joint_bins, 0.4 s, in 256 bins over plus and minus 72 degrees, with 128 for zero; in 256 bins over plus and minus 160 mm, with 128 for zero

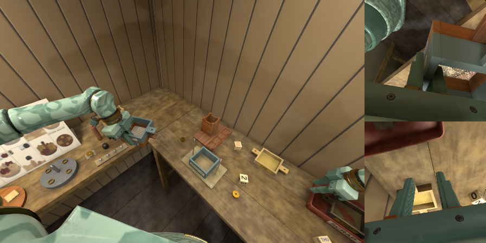R joints 50 65 -71 74 -104 65 104, 451 -444 957, 16 26 -95, -86 51 -1, 34. L joints 49 72 -60 109 -116 88 96, 382 325 1067, 0 -31 -95, 100 0 0, 8. Torso joints 495. Base. Camera 103 22 1535, 68 19 -71, 28 -96 0

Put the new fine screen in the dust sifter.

137 107 125 122 114 132 144 86 128 128 128 128 128 128 128 1 128 128 128 128
